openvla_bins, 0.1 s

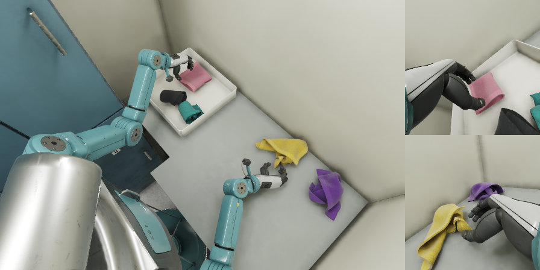R 289 130 913, 40 -41 81, 89 38 -25, 36, tips 15 21 124, 21 72 125, 4 72 125. L -79 -281 1035, 16 33 93, -67 73 -15, 52, tips 15 -13 124, 21 -80 125, 4 -81 125. Base. Camera 1744, -7 -43 -90

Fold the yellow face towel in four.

130 127 131 128 128 128 96 128 128 128 128 128 128 128 128 128 128 128 128 128 128 128 140 128 128 128 128 128 128 128 128 128 128 128 128
